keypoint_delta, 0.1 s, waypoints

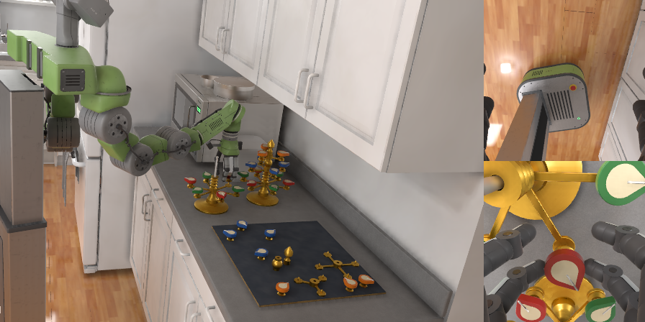R 36 778 1939, 0 100 1, -40 -1 92, 46, tips 18 -31 147, 18 31 147, -18 24 146, -18 -24 146. L -680 858 2137, 0 100 0, 92 0 39, 126, tips 18 74 147, 18 -74 147, -18 -74 147, -18 74 147. Base. Camera 893, 4 35 94, 99 -13 0

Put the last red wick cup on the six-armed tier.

R500516501498498501503500494t500500500i500500500m500483494r500517494 L501499500499502498499500499 B500500500
